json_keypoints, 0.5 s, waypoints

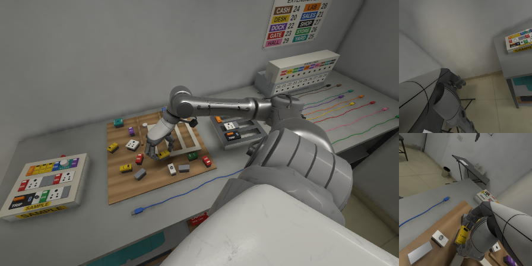R 465 -303 102, 0 0 -100, 34 94 0, 41, tips 14 22 134, 26 79 135, 7 79 135, -12 47 60. L 406 562 310, 0 0 -100, -100 0 0, 104, tips 9 10 133, 25 -112 135, 6 -113 135, -11 -113 131. Base. Head -52 46. Camera 102 -64 641, 42 -55 -72, -79 -61 0
{"right": {"points": [465.3, -303.0, 222.3, 455.1, -332.0, 102.4, 475.5, -274.8, 102.2], "thumb": [13.9, 22.3, 133.9], "index": [25.8, 79.1, 135.5], "middle": [7.3, 79.4, 135.1], "ring": [-11.6, 46.8, 60.2]}, "left": {"points": [406.0, 562.0, 429.7, 344.0, 561.8, 309.8, 467.7, 561.8, 309.6], "thumb": [8.8, 9.9, 133.1], "index": [24.9, -112.5, 134.8], "middle": [6.5, -112.6, 135.3], "ring": [-11.4, -113.2, 131.3]}, "base": [0.0, 0.0, 0.000], "head": [-0.916, 0.801]}

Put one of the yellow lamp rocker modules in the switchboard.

{"right": {"points": [447.8, -437.5, 235.2, 429.3, -450.9, 115.2, 466.0, -423.6, 115.2], "thumb": [13.9, 33.3, 132.0], "index": [24.9, 74.5, 135.1], "middle": [6.6, 74.5, 133.9], "ring": [-11.6, 46.9, 60.2]}, "left": {"points": [406.1, 561.6, 429.8, 343.9, 561.7, 310.0, 467.6, 561.7, 309.6]}, "head": [-0.914, 0.801]}
